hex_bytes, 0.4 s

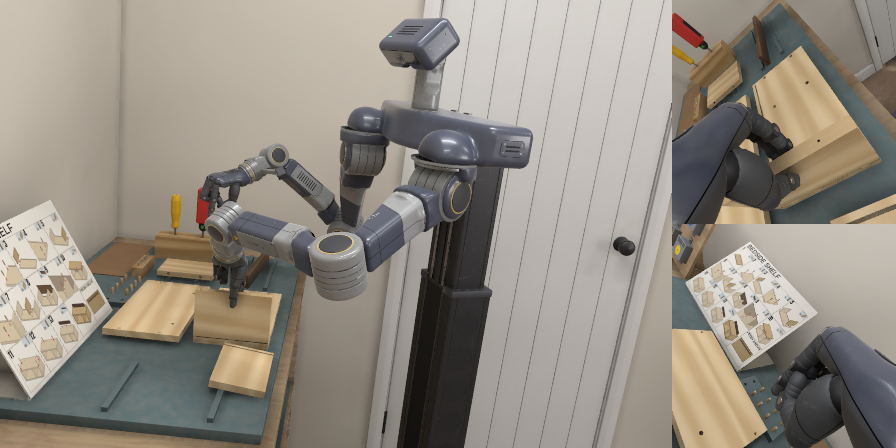R -280 422 1621, -33 91 -26, -71 -42 -57, 0, tips 21 44 80, 18 48 125, 6 44 75, -10 40 66, -22 39 60. L -171 546 1355, -1 100 1, 2 1 -100, 8, tips 14 -33 124, 23 -55 125, 6 -56 124, -10 -43 56, -22 -42 51. Base. Camera 678, 3 25 97, 99 -10 0

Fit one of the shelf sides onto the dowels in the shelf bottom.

7FA80180D800800800FFF8008008008008008008008008008008008008008008007F17F977A800800800D9A7ABA2A91E8346C488881B6E4884800800800800800800800800800
